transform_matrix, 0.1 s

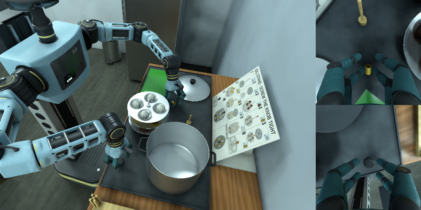R 429 -251 867, 0 0 -100, -26 -97 0, 35, tips 19 -26 131, 19 26 131, -19 26 131, -19 -26 131. L 578 137 849, 26 -30 -92, -77 -64 0, 29, tips 19 23 131, 19 -23 131, -19 -14 134, -19 14 134. Base. Camera 631 -539 1556, -14 66 -74, 96 27 5
right matrix: 0.966 -0.258 0.003 0.429 -0.258 -0.966 0.002 -0.251 0.002 -0.002 -1.000 0.867; gripper: 0.035; thumb: 0.019 -0.026 0.131; index: 0.019 0.026 0.131; middle: -0.019 0.026 0.131; ring: -0.019 -0.026 0.131
left matrix: 0.590 -0.765 0.256 0.578 -0.704 -0.644 -0.300 0.137 0.395 -0.003 -0.919 0.849; gripper: 0.029; thumb: 0.019 0.023 0.131; index: 0.019 -0.023 0.131; middle: -0.019 -0.014 0.134; ring: -0.019 0.014 0.134
base: 0.000 0.000 0.000

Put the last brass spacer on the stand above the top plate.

right matrix: 0.966 -0.258 0.003 0.429 -0.258 -0.966 0.001 -0.251 0.002 -0.002 -1.000 0.866; index: 0.019 0.026 0.132; middle: -0.019 0.025 0.131
left matrix: 0.483 -0.765 0.425 0.574 -0.568 -0.644 -0.513 0.141 0.666 0.007 -0.746 0.855; index: 0.019 -0.022 0.131; middle: -0.019 -0.002 0.129; ring: -0.019 0.002 0.130
